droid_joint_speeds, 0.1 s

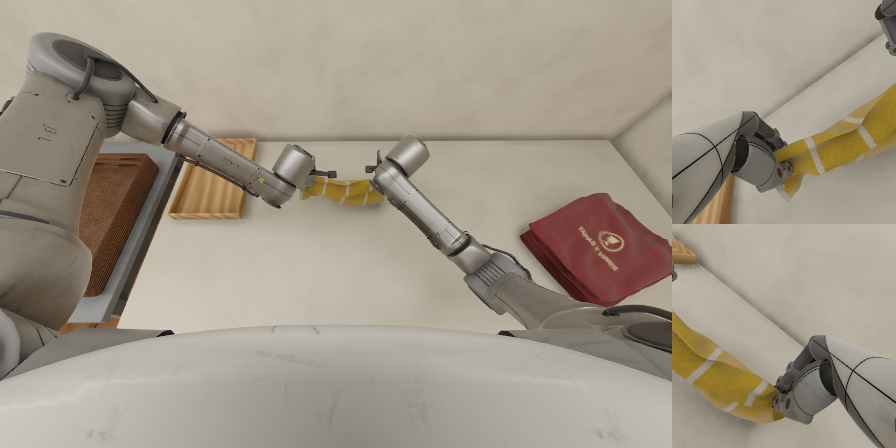R joints 25 21 -36 103 7 -81 43, 642 -146 129, 0 -1 -100, 100 5 0, 0, tips 16 36 134, 23 49 134, 6 52 135, -11 51 131. L joints 82 39 -119 110 25 -61 125, 618 84 129, 0 0 -100, -100 -5 0, 1, tips 19 -49 131, 24 -66 134, 7 -66 134, -11 -63 132. Torso joints 860. Base. Head 0 60. Camera 123 1 742, 49 0 -87, 0 -100 0

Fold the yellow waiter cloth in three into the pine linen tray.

[0.23, 0.20, 0.11, 0.02, 0.50, 0.04, -0.39, 1.00, 0.000, 0.000, 0.000, 0.000, 0.000, 0.000, 0.000, 0.000, 0.000, 0.000, 0.000, 0.000, 0.19, -0.11, 0.14, 0.18, 0.44, -0.43, 0.21, 1.00, 0.000, 0.000, 0.000, 0.000, 0.000, 0.000, 0.000, 0.000, 0.000, 0.000, 0.000, 0.000, -0.007, 0.000, 0.000, 0.00, 0.00, 0.00]
